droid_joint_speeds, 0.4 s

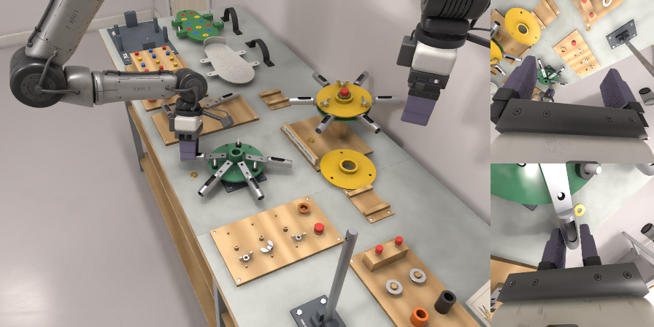R joints -23 41 -56 125 -18 -89 30, 108 -231 47, 21 -30 -93, 56 -74 36, 24. L joints 73 -10 -65 57 60 -103 80, 579 -120 375, 0 0 -100, 36 -93 0, 94. Torso joints 505. Base. Camera 755 -727 756, -49 54 -68, 74 68 0

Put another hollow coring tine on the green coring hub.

[-0.25, -0.11, 0.06, 0.22, -0.09, -0.16, 0.31, 0.74, 0.00, 0.00, 0.00, 0.01, 0.00, 0.00, 0.00, 0.00, 0.000, 0.000, 0.000, 0.000]
